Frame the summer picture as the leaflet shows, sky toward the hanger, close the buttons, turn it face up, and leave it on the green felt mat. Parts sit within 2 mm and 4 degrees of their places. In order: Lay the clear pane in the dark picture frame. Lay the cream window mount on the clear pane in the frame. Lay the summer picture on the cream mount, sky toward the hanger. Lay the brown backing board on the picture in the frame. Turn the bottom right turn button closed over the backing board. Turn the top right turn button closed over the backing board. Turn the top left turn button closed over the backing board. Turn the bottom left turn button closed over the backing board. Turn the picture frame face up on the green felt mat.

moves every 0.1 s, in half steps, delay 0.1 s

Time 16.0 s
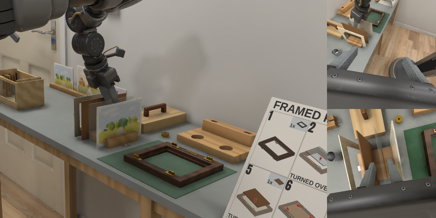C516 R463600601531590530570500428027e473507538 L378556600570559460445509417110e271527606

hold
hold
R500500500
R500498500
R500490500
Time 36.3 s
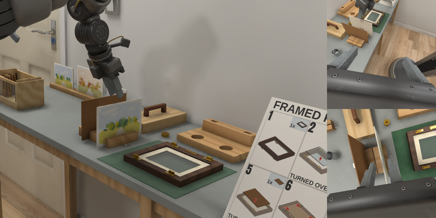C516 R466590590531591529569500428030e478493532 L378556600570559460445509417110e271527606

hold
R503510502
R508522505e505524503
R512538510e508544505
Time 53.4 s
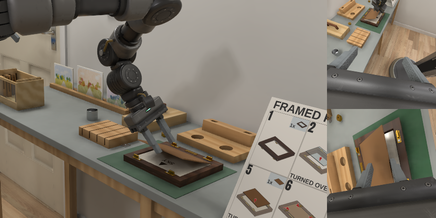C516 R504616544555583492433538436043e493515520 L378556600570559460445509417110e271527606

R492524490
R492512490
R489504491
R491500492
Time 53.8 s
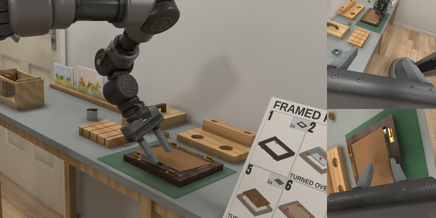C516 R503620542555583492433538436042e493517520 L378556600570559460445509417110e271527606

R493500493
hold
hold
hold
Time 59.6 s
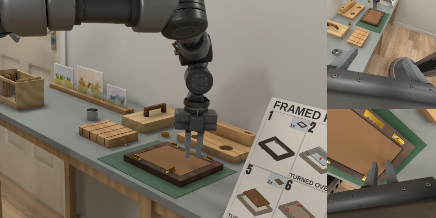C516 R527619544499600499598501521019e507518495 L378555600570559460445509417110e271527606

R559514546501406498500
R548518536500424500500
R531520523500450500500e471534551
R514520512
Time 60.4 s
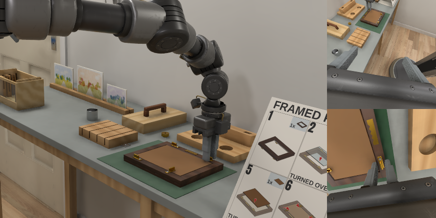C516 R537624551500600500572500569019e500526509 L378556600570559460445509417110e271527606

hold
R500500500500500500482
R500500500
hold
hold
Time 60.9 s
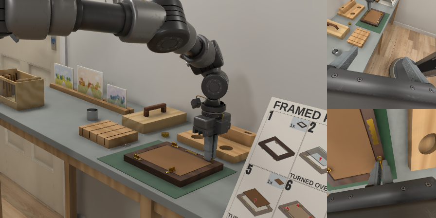C516 R537624551500600500572500569004e500526509 L378556600570559460445509417110e271527606

R500500500500504500500
R498502499500524500500
R495506497500550500500
R491506496500582500500
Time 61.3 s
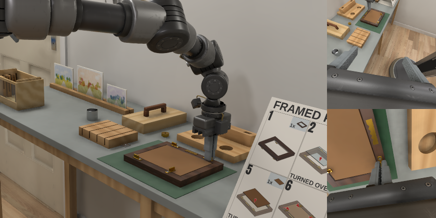C516 R536624551500600500576500565004e500526509 L378556600570559460445509417110e271527606

R488506497500604500500
R485506497500616500500
R486506500500620500500
R485506505502620501500
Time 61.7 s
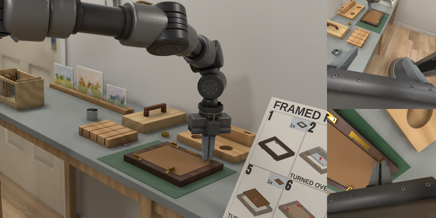C516 R534624550501600499600500508004e501529506 L378555600570559460445509417110e271527606

R487506506502616501500
R490506508502596501500
R494506506500570500500
R497506505500540500500
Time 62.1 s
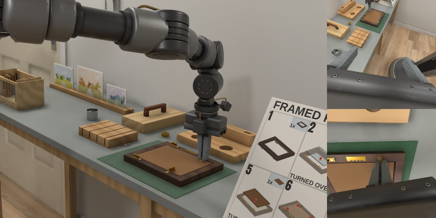C516 R532624551500600500579500439004e501532505 L378556600570559460445509417110e271527606

hold
hold
R502502501500500500500
hold
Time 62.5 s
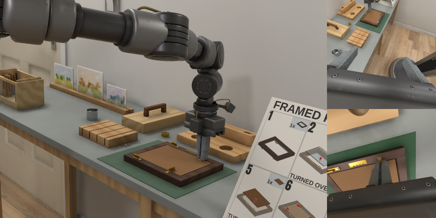C516 R531624552500600499568499427004e501532505 L378555600570559460445509417110e271527606

hold
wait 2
R500500500500500500500
hold
hold
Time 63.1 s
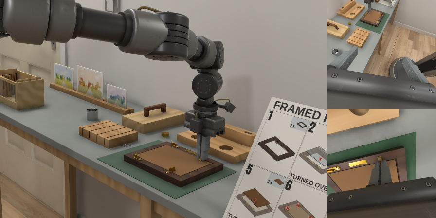C516 R531624552500600499569499427004e501532505 L378556600570559460445509417110e271527606

hold
R500500500500502500515
hold
hold
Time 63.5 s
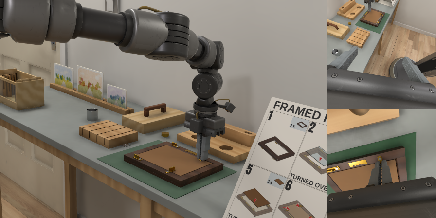C516 R531624552500600499569500427018e501532505 L378556600570559460445509417110e271527606

R500500500500500500500
R500498500
R499490502500504500500
R496480507500516500500
R484476521500540500500
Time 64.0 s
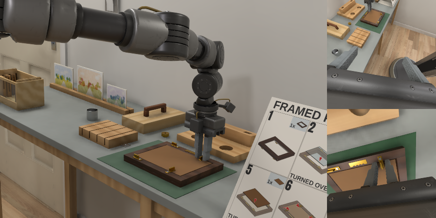C516 R531623552500600499567500426019e501531505 L378556600570559460445509417110e271527606

R471476536500564500500e490482519
R461482551500586500500e481478536
R458488556500598500500e476484544
R454496559500604500500e470496550
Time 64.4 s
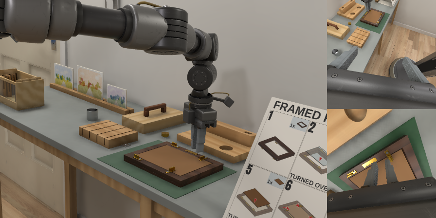C516 R527619558500600500535500406019e500529508 L378556600570559460445509417110e271527606

R454500559500606500500e465502553
R457506558500606500500e458510556
R459512555500600500500e454516559
R464518548500586500500e453520553
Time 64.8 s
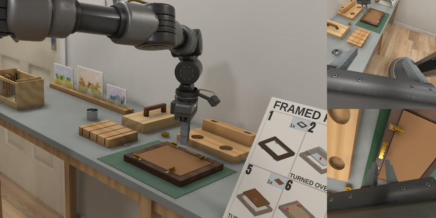C516 R518619569500600500466500406019e493529519 L378556600570559460445509417110e271527606

R472520535500564500500
R486520517500534500500
R494518506500514500500
hold
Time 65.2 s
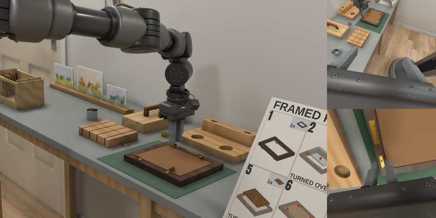C516 R513623577500600500428500431019e485533527 L378556600570559460445509417110e271527606

R500504500
hold
hold
R500500500500498500482
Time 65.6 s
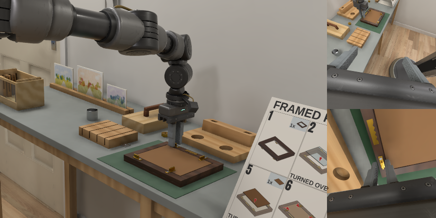C516 R513624577500600500427500432019e484534528 L378556600570559460445509417110e271527606

hold
hold
hold
hold
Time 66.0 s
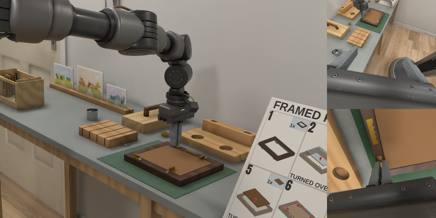C516 R513624577500600500428500431004e484534528 L378556600570559460445509417110e271527606

R499502497500484500500
R498504496500462500500
R496504492500432500500
R495504489500404500500
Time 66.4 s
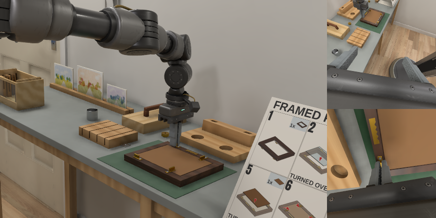C516 R512624576500600500439500421004e485533526 L378556600570559460445509417110e271527606

R497504486500386500500
R498504484500380500500
R503504485500380500500
R504504486500380500500
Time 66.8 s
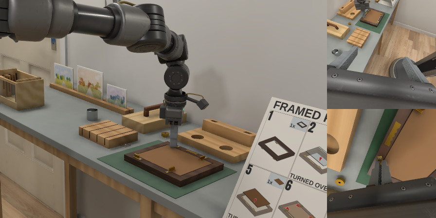C516 R511624574500600500498500400004e489530523 L377555600570559460445509417110e271527606

R508504488500396500500
R505504492500416500500
R505504496500448500500
hold
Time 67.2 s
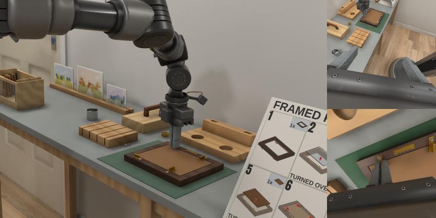C516 R512624572500600500566500425004e492526521 L378556600570559460445509417110e271527606

R502504501500492500500
hold
hold
R500500500500500500500
hold
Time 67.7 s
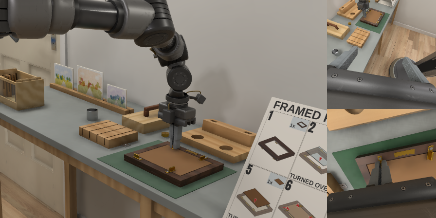C516 R512624572500600500570500429004e492525521 L378556600570559460445509417110e271527606

hold
hold
R502500501500500500515
hold
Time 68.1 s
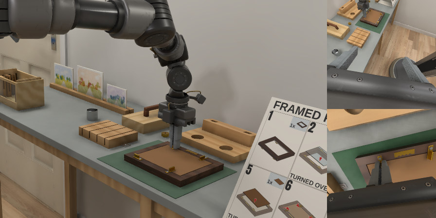C516 R512624572500600500570500428004e492525521 L378556600570559460445509417110e271527606

R500502500
hold
R498498499500498500500
R498490499500496500500
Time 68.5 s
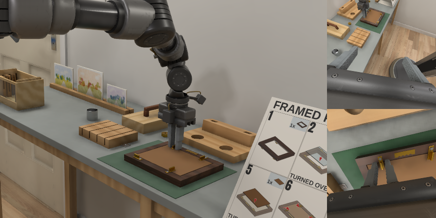C516 R512624572500600500570500429019e492525521 L378556600570559460445509417110e271527606

R495480497500490500500
R481476485500468500500
R464474471500442500500
R447480458500418500500
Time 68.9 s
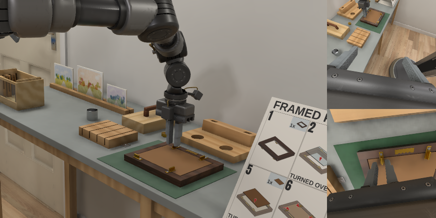C516 R510621570500600500579500439019e493522519 L378556600570559460445509417110e271527606

R438486452499404502500e530470458
R435494450499396502500e528478461
R435500450500394500500
R435506450500394500500e518492469
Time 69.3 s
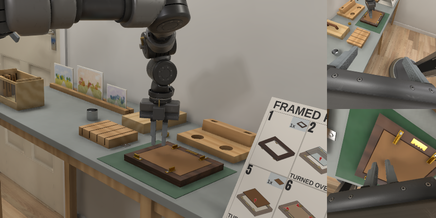C516 R497619560500600500600500509019e500515509 L378556600570559460445509417110e271527606

R435510450499398502500e514500476
R444514458499414502500e512510482
R457520467499434502500e507520486 Le500500500
R476522482499462502500e504524493
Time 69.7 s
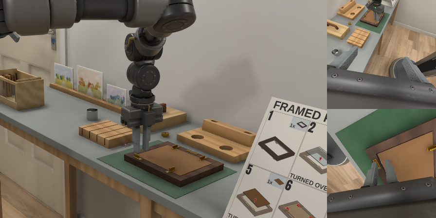C516 R486621551500600500577500563019e503516505 L378556600570559460445509417110e271527606

R491520492499484502500
R498512499
R500504500500500500500
hold
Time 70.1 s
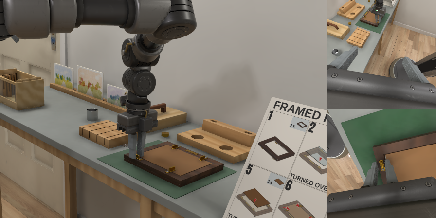C516 R485624550500600499572501569019e503519504 L378556600570559460445509417110e271528606

hold
R500500500500500500481
hold
hold
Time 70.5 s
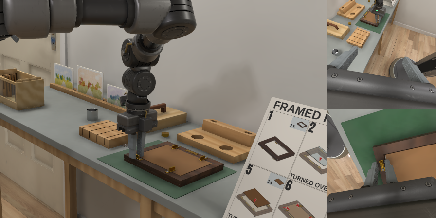C516 R485624551500600500572500569004e503519505 L378556600570559460445509417110e271528606

hold
R502500501500512500500
R503504502500534500500
R507504504500564500500
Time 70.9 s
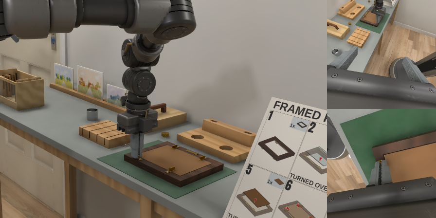C516 R485624551500600499578500562004e503519504 L378556600570559460445509417110e271528606

R511506505500592500500
R514506504500610500500
R516506501500620500500
R516506498500620500500e505518489
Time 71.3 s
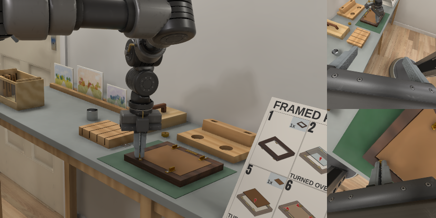C516 R487624552500600499599500510004e503522503 L378556600570559460445509417110e271528606

R513506494500622500500e505514489
R512506493501610498500e505514489
R509506494500588500500e505516484
R504506493500558500500
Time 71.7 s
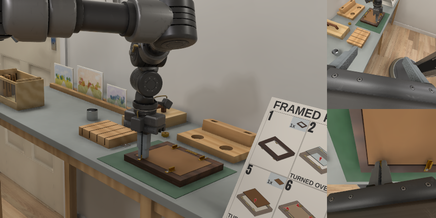C516 R490624551500600500576500435004e504525500 L378556600570559460445509417110e271528606

hold
hold
hold
R491502492
R482500483
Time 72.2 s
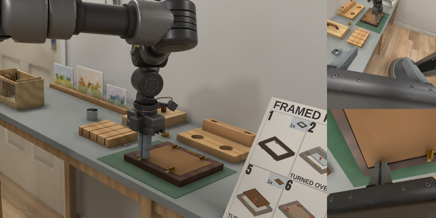C516 R490624550500600500568500426004e505525499 L378556600570559460445509417110e271528606

R466498468
R455498456
R444498447500502500500
R443498445
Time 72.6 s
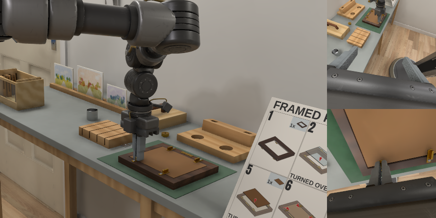C516 R485624545500600500568500426004e506526496 L378556600570559460445509417110e271528606

R444498447
R449498450
R460498462
R472498474
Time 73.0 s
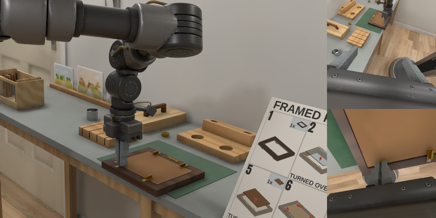C516 R474624535500600500567500426004e507527492 L378556600570559460445509417110e271528606

R485498486
hold
hold
hold
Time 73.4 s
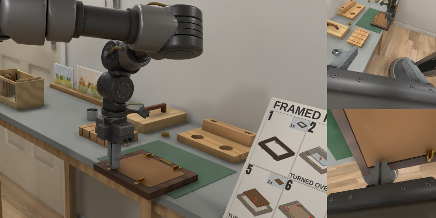C516 R470624532500600500567500426004e507528492 L378556600570559460445509417110e271528606

hold
hold
hold
hold
R500498500500502500515
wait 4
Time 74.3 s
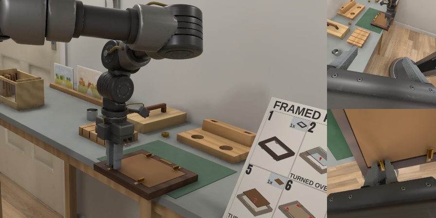C516 R470624532500600500567500426019e507528492 L378556600570559460445509417110e271528606

hold
R501494498
R501486498
R501480496507506500532e508484481
R499478490520514499500
R499482480534524499500
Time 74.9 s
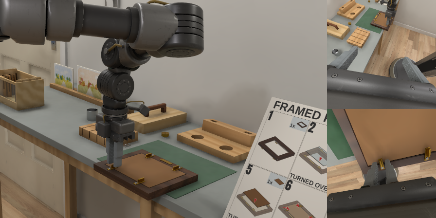C516 R471622531500600501566501425022e508526491 L378556600570559460445509417110e271528606

R499490473546532499500
R501494469553536499500
R501496469556538499500
R501494472550534497500
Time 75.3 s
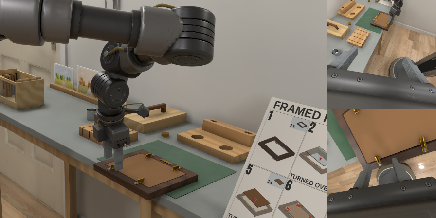C516 R470619527504596529550523417051e512528470 L378556600570559460445509417110e271528606

R503494478539528499500
R503494485530520498500
R503496488527516499500
R503496488524516499500
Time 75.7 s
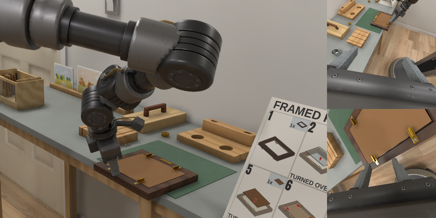C516 R470618522514583554533547418051e509534444 L378556600570559460445509417110e271528606

R505496489524516499500e477546451
R503498492526516498500
R502502489526518498500
R505504489527518496500e468584479
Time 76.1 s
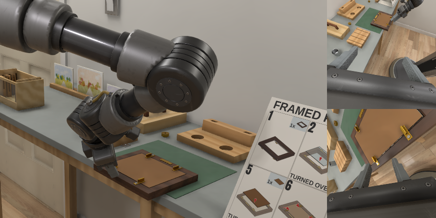C516 R471618520520574564524559423051e505544436 L378556600570559460445509417110e271528606

R502506489531520496500
R498514489541528496500e434624473
R493522488550536497500e407642460
R493526486555540496500e383640445
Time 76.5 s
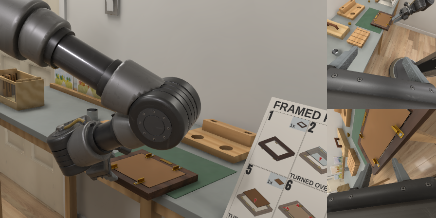C516 R470619517532558575514575435051e494565431 L378556600570559460445509417110e271528606

R492526483557542494500e368626439
R494522484557542494500e360610446
R498520489557542494500e353598458
R504518498555540496500e350588473
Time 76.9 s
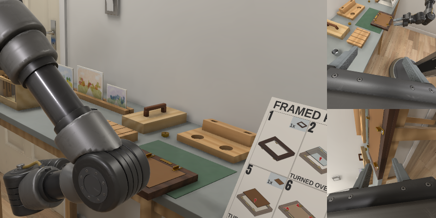C516 R470624515552532579503592461051e476582423 L378555600570559460445509417110e271528606

R509514501552536498500e359574489
R511510502540528498500e385556501
R507506500527520499500e420536505
R504504501513510499500
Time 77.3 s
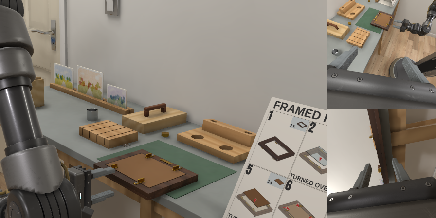C516 R471626514570505571499600494051e449596420 L378556600570559460445509417110e271528606

hold
hold
hold
hold
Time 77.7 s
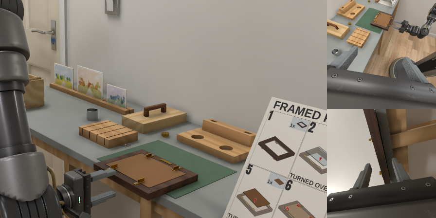C516 R472627514574501568500600499051e444598420 L378556600570559460445509417110e271528606

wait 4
R509502508e496502502
R518502517e495504504
R530502527e495506508
R536502533e497506512
